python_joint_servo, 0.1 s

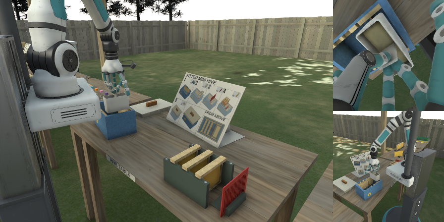R joints -47 4 137 0 39 -138, 301 256 237, 0 0 -100, -100 -8 0, 3, tips 0 -8 147, 89 -29 145, 6 8 147, -6 8 148, -89 -29 145. Torso joints 814. Base. Camera 57 -781 529, 42 83 -37, 89 -46 -1
arm.servo_j([-0.812, 0.076, 2.389, 0.001, 0.673, -2.415])
arm.gripper.move(0.003)
arm.move_thumb(0.000, -0.008, 0.147)
arm.move_index(0.089, -0.029, 0.145)
arm.move_middle(0.006, 0.008, 0.147)
arm.move_ring(-0.006, 0.008, 0.148)
arm.move_little(-0.089, -0.029, 0.145)
torso.move(0.814)
base.move(0.000, 0.000, 0.000)

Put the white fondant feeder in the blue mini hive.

arm.servo_j([-0.812, 0.086, 2.390, 0.000, 0.661, -2.414])
arm.gripper.move(0.000)
arm.move_thumb(0.000, 0.009, 0.135)
arm.move_middle(-0.005, -0.008, 0.134)
arm.move_ring(0.003, -0.004, 0.139)
